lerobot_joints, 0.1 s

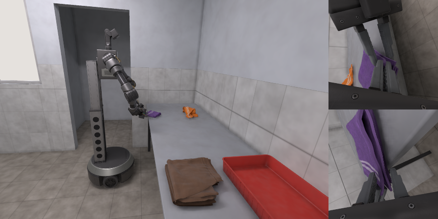R joints 34 32 -112 81 35 -8 -38, 432 -98 21, 59 66 -46, -31 -34 -89, 28. L joints 36 12 -118 77 36 -23 -36, 416 -66 33, 57 -68 -47, -30 36 -88, 4. Torso joints 934. Base. Camera 186 -1798 638, 25 92 -30, 97 -24 4
{"right_j1.pos": 33.8, "right_j2.pos": 31.9, "right_j3.pos": -112.4, "right_j4.pos": 81.2, "right_j5.pos": 35.3, "right_j6.pos": -7.7, "right_j7.pos": -37.9, "right_grip.pos": 26, "left_j1.pos": 36.5, "left_j2.pos": 12.5, "left_j3.pos": -118.2, "left_j4.pos": 76.8, "left_j5.pos": 36.0, "left_j6.pos": -23.0, "left_j7.pos": -36.5, "left_grip.pos": 3, "t1.pos": 934.0, "forward.pos": 0.0, "left.pos": 0.0, "turn_left.pos": 0.0}

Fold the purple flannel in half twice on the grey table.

{"right_j1.pos": 34.0, "right_j2.pos": 31.9, "right_j3.pos": -112.5, "right_j4.pos": 81.6, "right_j5.pos": 34.9, "right_j6.pos": -8.4, "right_j7.pos": -38.0, "right_grip.pos": 17, "left_j1.pos": 36.5, "left_j2.pos": 12.5, "left_j3.pos": -118.2, "left_j4.pos": 76.8, "left_j5.pos": 36.0, "left_j6.pos": -22.9, "left_j7.pos": -36.5, "left_grip.pos": 5, "t1.pos": 934.0, "forward.pos": 0.1, "left.pos": 0.0, "turn_left.pos": 0.0}
